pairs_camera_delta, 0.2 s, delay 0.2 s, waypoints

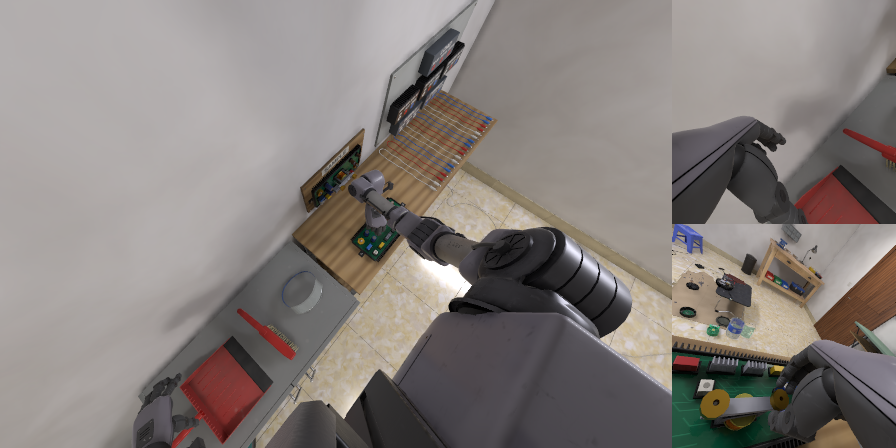R 174 6 970, -1 37 93, 27 90 -35, 30, tips 14 24 124, 22 69 125, 5 69 125, -11 40 66, -27 38 59. L -385 448 567, -9 37 92, 63 74 -24, 96, tips 15 12 123, 26 -105 124, 5 -106 125, -16 -106 122, -40 -102 103. Base. Camera 1806, 0 -36 -93

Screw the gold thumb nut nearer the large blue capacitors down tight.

R: position x=+2 y=-1 z=+0 rotation rx=+0.2 ry=-0.8 rz=-3.3 grip=+1 thumb thumb_x=+1 thumb_y=+1 thumb_z=+0 index index_x=+0 index_y=-1 index_z=+0 middle middle_x=+0 middle_y=-1 middle_z=+0 ring ring_x=+0 ring_y=-1 ring_z=-1 little little_x=+0 little_y=+0 little_z=+0 | L: position x=+1 y=+0 z=+1 rotation rx=+0.1 ry=+0.1 rz=+0.0 | base forward=+0 left=+0 turn_left=+0.0
